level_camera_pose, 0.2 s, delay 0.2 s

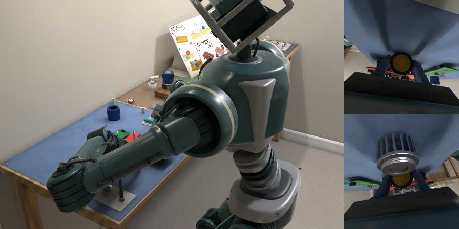R -55 712 1168, -38 71 -60, 85 1 -52, 56. L -149 716 1014, 32 76 56, -86 -2 52, 56. Base. Camera 745, 0 47 88, 100 0 0
R486678542462571440585501448056 L463679503532576556414498552056 B500500500

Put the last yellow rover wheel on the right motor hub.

R485678540462571440585501448047 L464679506533576556415499552047
